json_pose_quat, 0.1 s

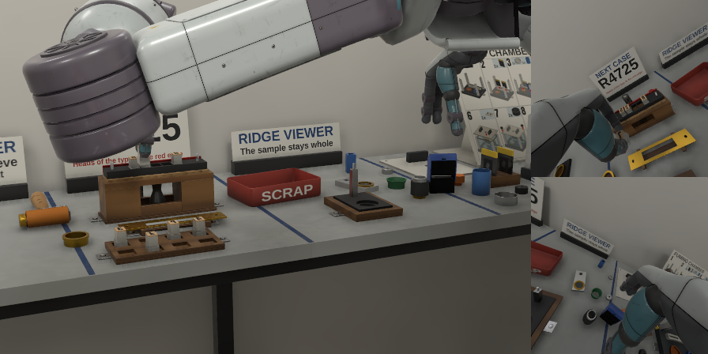R 601 10 960, 0 0 -100, 100 0 0, 119, tips 21 -14 152, 30 130 154, 6 130 155. L 503 606 961, 4 1 -100, -96 -29 -4, 4, tips 21 -40 153, 24 -75 154, 9 -55 79. Base. Camera -892 609 1240, 96 -15 -24, -16 -99 -1
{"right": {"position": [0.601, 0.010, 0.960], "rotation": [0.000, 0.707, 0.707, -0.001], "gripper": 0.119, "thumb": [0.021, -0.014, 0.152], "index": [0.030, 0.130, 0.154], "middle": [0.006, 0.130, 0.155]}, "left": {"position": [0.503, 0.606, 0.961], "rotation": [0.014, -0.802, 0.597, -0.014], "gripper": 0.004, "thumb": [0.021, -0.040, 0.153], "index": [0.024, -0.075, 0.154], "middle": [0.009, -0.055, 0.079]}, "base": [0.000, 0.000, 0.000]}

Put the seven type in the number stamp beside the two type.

{"right": {"position": [0.601, 0.010, 0.961], "rotation": [0.000, 0.707, 0.707, 0.000]}, "left": {"position": [0.552, 0.596, 0.971], "rotation": [0.017, -0.802, 0.597, -0.017], "gripper": 0.000, "thumb": [0.023, -0.057, 0.148], "index": [0.027, -0.058, 0.149]}}
